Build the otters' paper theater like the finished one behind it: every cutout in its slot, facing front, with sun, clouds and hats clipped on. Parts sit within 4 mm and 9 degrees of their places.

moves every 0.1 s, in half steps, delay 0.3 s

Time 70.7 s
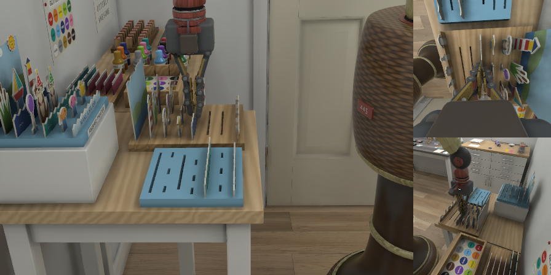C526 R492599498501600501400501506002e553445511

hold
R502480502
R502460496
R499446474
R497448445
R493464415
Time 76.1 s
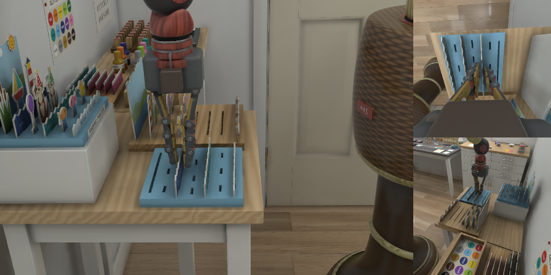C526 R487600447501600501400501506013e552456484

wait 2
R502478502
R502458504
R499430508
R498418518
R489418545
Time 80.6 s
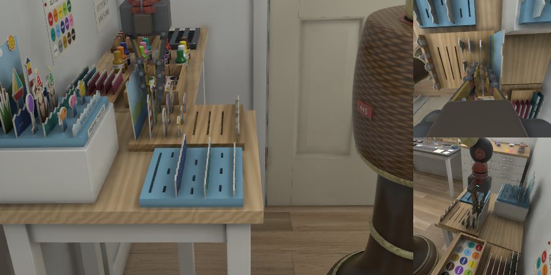C526 R471590499501600500400501505013e547449513

hold
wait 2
R502496500
hold
hold
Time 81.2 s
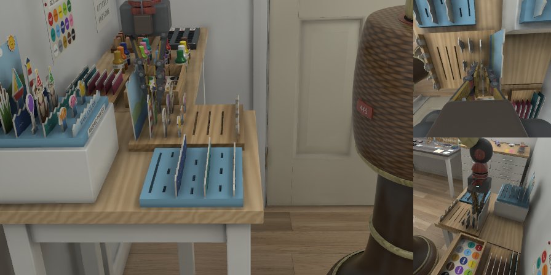C526 R471590500501600500400501505012e547449513

hold
hold
hold
hold
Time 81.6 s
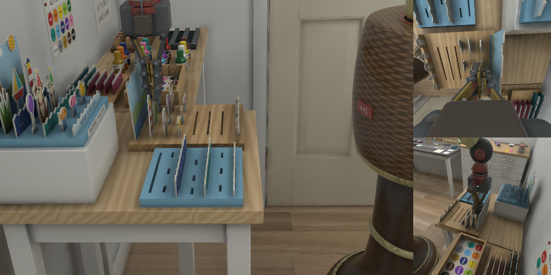C526 R471590499501600500400501505002e547449513

hold
R502480502
R502460502
R502432500
R504416500
R502402498
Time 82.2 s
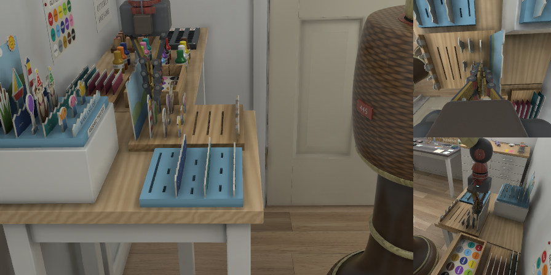C526 R471588499501600500400501505001e549447513

R503402490
R505420466
R510446441
R515480415
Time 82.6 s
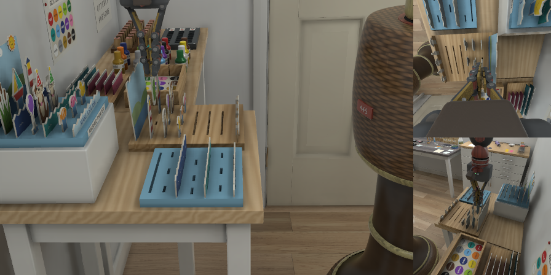C526 R472572499501600500400501505001e556438514

R514498397
R517514389
R517520391
R519522393
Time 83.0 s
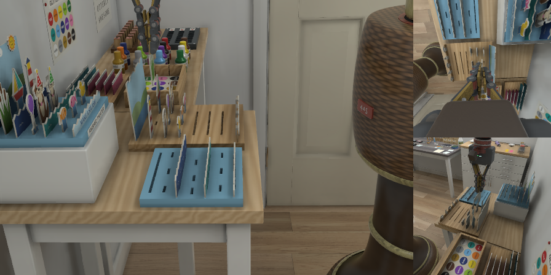C526 R474563483501600501400501505001e558437507

R517520395
R517522395
R517522395
R516528397
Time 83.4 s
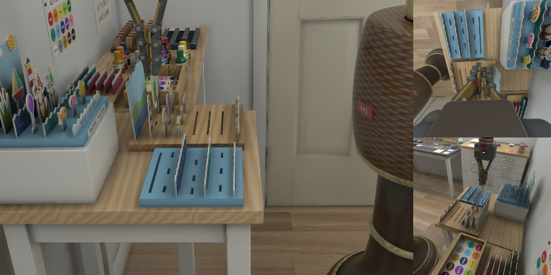C526 R477568461501600501400501505001e557441496

R516534403
R512544423
R510548445
R505544470
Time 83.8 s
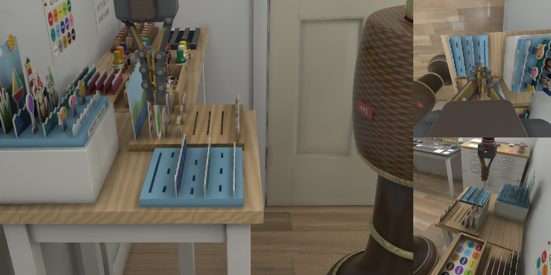C526 R479573443501600501400501506001e556448485

R503534490
R502520500
R502510504
hold
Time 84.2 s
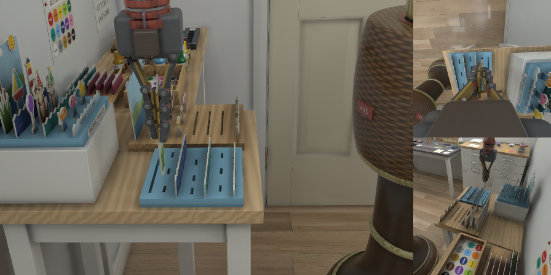C526 R481583432501600501400501505001e553454479

R502498502
hold
hold
hold
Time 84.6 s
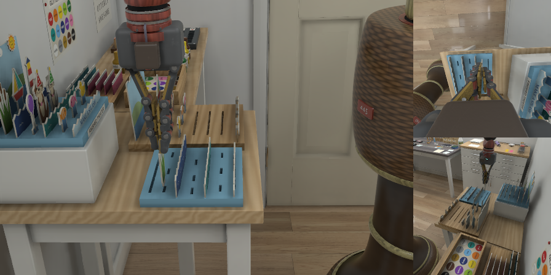C526 R481585432501600500400501505001e553455479

hold
hold
R502496504
hold
R502496504
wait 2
R502500502
R502504502
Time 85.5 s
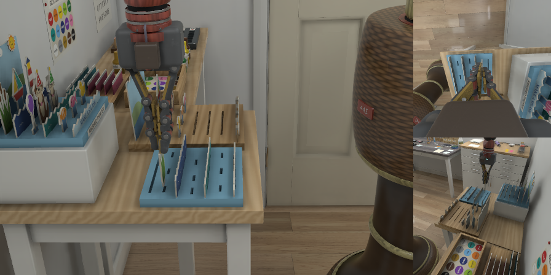C526 R481585432501600501400501505001e553455479

R502508502
R502508502
R502508502
R502508502
R502508502
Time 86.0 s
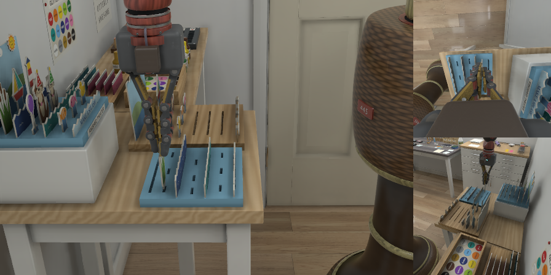C526 R481587432501600501400501505001e552456479

R502508504
R502506502
R502504502
hold
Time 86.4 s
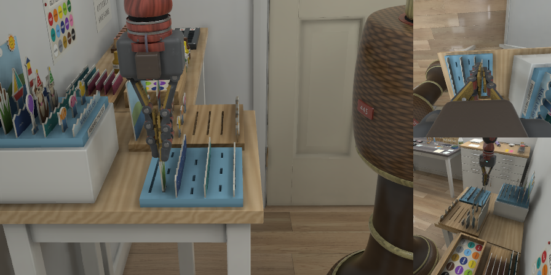C526 R481590432501600501400501505001e552457478

hold
hold
R502498502500500500510
R502498502500500500503
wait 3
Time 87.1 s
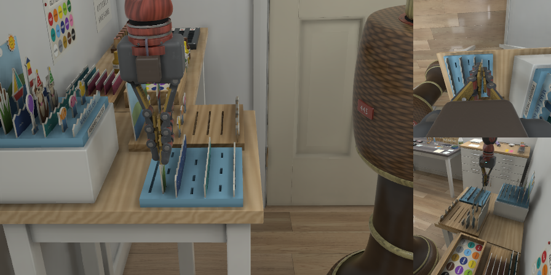C526 R481590432501600501400501505001e552458478

hold
hold
hold
hold
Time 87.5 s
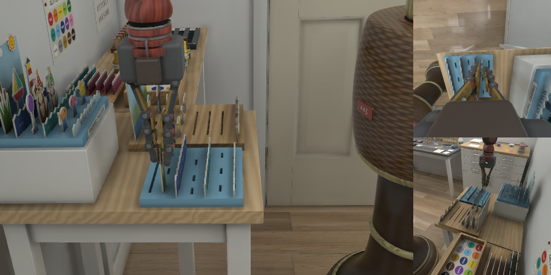C526 R481590432501600501400501505008e552458478

hold
hold
R502480502
R502460502500500500505
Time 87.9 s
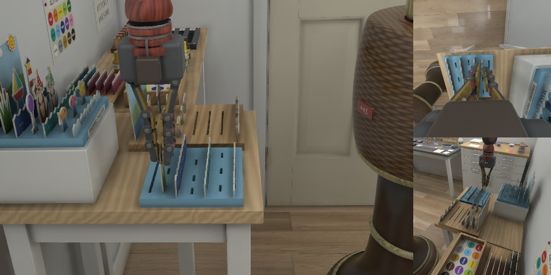C526 R481590432501600501400501505008e552458478

R502434504
R503422510
R499422532
R494436558
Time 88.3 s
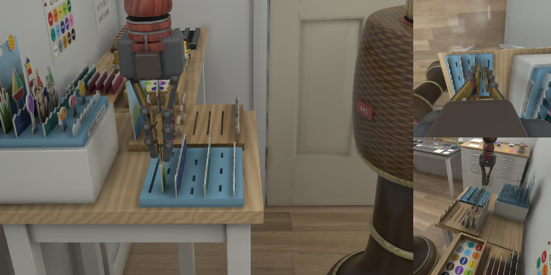C526 R480586432501600501400501505008e554454479

R491460590
R489476605
R491486614500500500500
R491486614
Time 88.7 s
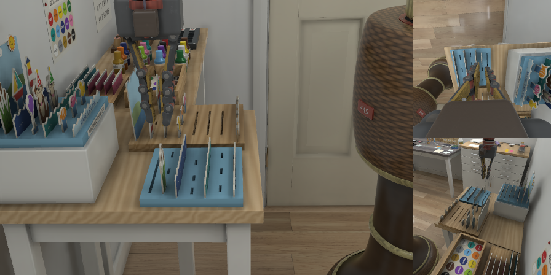C526 R480572442501600500400501505013e557446487

R491488614
R491488614
R491488614
R490488614
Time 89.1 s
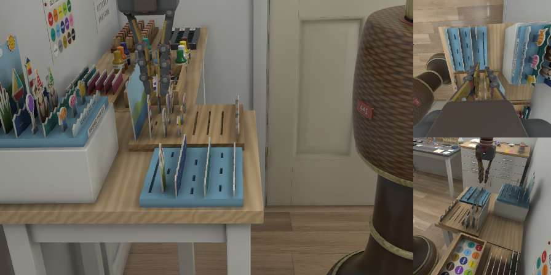C526 R477570464501600500400501505013e558440498

R491488614
R491488614
R491488614
R489490609
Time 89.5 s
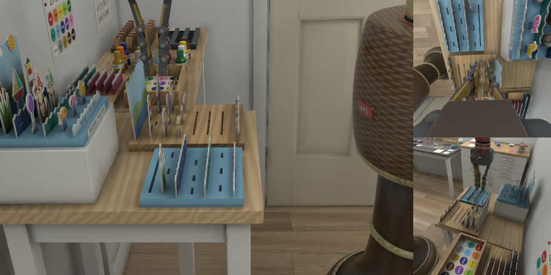C526 R475568487501600500400501505013e558437509

R490500598
R492510580
R497520552
R499522526
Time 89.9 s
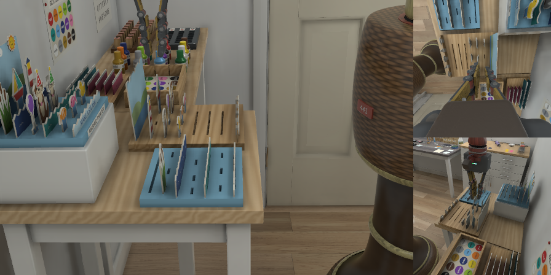C526 R473567506501600500400501505013e558436519

R501518508
R502510500
hold
hold
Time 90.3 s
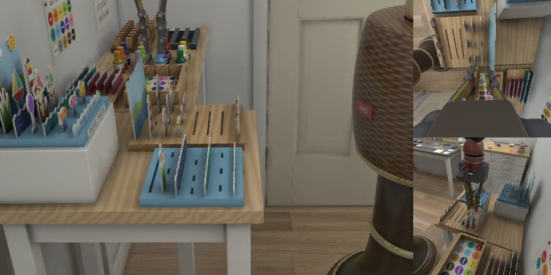C526 R472571515501600500400501505013e556438522

hold
hold
hold
R502498500
